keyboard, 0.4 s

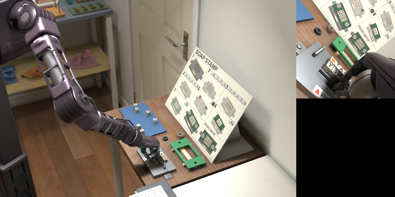R -8 1101 1198, 20 97 -11, 91 -14 40, 8, tips 13 23 105, 14 50 106, 6 37 53, -9 35 47, -18 35 43. Base. Camera 1140, -1 57 82, 100 3 0

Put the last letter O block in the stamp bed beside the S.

> r3 z7 thumb 0 1 0 index -1 6 -1 middle 0 -1 6 ring 0 -1 5 little 0 -2 6
